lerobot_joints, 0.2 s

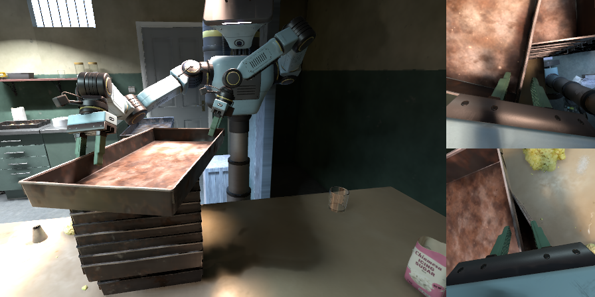R joints 40 55 -9 78 50 -85 20, 541 -566 1261, 49 -10 -86, -39 -91 -12, 42. L joints 119 -14 -117 96 -67 36 -16, 306 -199 1251, 3 -37 -93, -91 38 -18, 42. Torso joints 560. Camera 1168 -367 1475, -92 22 -31, 24 97 -1
{"right_j1.pos": 39.6, "right_j2.pos": 54.7, "right_j3.pos": -9.4, "right_j4.pos": 78.1, "right_j5.pos": 49.8, "right_j6.pos": -85.0, "right_j7.pos": 19.6, "right_grip.pos": 38, "left_j1.pos": 118.8, "left_j2.pos": -13.9, "left_j3.pos": -116.7, "left_j4.pos": 96.5, "left_j5.pos": -66.7, "left_j6.pos": 35.6, "left_j7.pos": -15.9, "left_grip.pos": 38, "t1.pos": 560.2}

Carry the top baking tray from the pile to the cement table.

{"right_j1.pos": 44.8, "right_j2.pos": 52.5, "right_j3.pos": -11.9, "right_j4.pos": 71.9, "right_j5.pos": 48.0, "right_j6.pos": -83.8, "right_j7.pos": 16.6, "right_grip.pos": 38, "left_j1.pos": 118.3, "left_j2.pos": -14.5, "left_j3.pos": -117.3, "left_j4.pos": 96.1, "left_j5.pos": -67.3, "left_j6.pos": 35.0, "left_j7.pos": -15.5, "left_grip.pos": 38, "t1.pos": 560.2}
